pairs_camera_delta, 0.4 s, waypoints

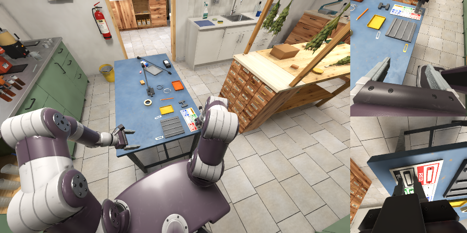R 193 61 982, -11 35 93, -94 28 -21, 26. L -248 141 721, 58 15 80, 45 76 -46, 94. Camera 845, 0 -60 -80

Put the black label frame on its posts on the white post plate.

R: position x=-1 y=-3 z=-6 rotation rx=+0.1 ry=+0.0 rz=+0.0 grip=-2 | L: position x=+0 y=+0 z=+0 rotation rx=+0.1 ry=+0.0 rz=+0.0
